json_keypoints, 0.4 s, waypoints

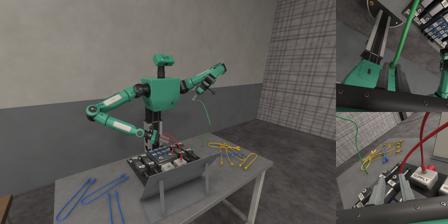R 464 -197 165, 55 79 -29, 76 -61 -23, 28. L 394 113 435, -51 -28 -82, 49 -87 0, 13. Base. Camera 1347 -788 706, -79 53 -29, 56 83 1
{"right": {"points": [398.3, -291.3, 199.7, 445.8, -182.3, 171.0, 481.9, -211.4, 159.9]}, "left": {"points": [455.0, 146.2, 533.1, 402.2, 98.4, 435.1, 386.4, 127.0, 435.2]}, "base": [0.0, 0.0, 0.000]}

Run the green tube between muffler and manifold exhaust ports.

{"right": {"points": [398.4, -291.4, 199.7, 445.9, -182.4, 171.0, 482.0, -211.5, 159.9]}, "left": {"points": [455.0, 146.0, 533.3, 399.3, 103.9, 435.2, 389.6, 121.4, 435.3]}, "base": [-0.1, 0.2, 0.000]}
